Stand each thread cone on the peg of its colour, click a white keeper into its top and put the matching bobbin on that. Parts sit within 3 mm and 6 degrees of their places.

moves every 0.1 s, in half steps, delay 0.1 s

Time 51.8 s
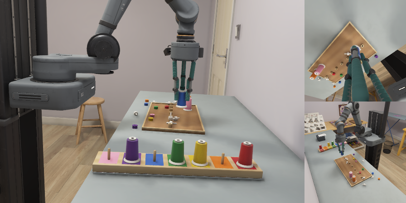C513 R530551508500600501482501402031e483442500

R471498394499536503500
R471498392498536501500
R469498393498536501500
R469498393498534501500
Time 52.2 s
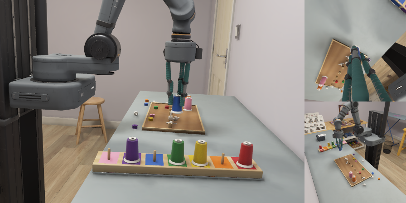C513 R523551482500600501454501411031e478440489

R470500395498534501500
R471500394498536501500
R469498393499536503500
R469498393499534503500
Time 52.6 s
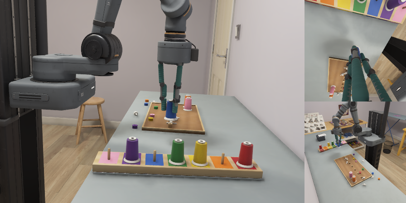C513 R516551459500600501432501427031e475439479

R469498393498534501500
R470498395498536501500
R470500395498536501500
R470504395498532501500
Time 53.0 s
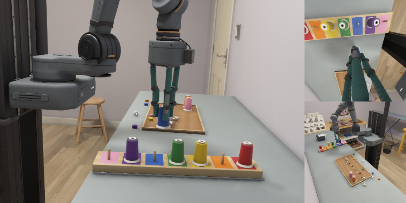C513 R510550439500600501417500444031e474440467

R473512402497524499500
R478520418497516499500
R486524451
R493524481498502501500
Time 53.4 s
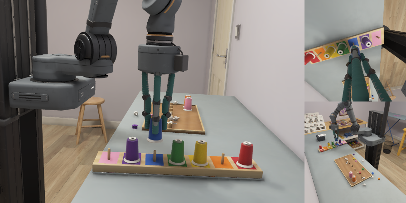C513 R506554422500600501410501456031e475442455

R499516498
hold
hold
hold
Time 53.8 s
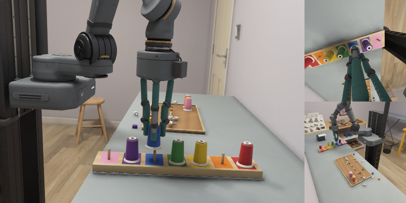C513 R505556422500600500410500456031e476443454

hold
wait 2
R504510500
R507520501
R507530501
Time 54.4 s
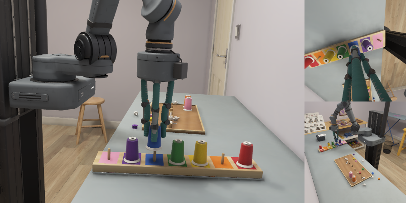C513 R506559422499600501410500456031e478443453

R502536499
R500534500
R500528500
R500516500
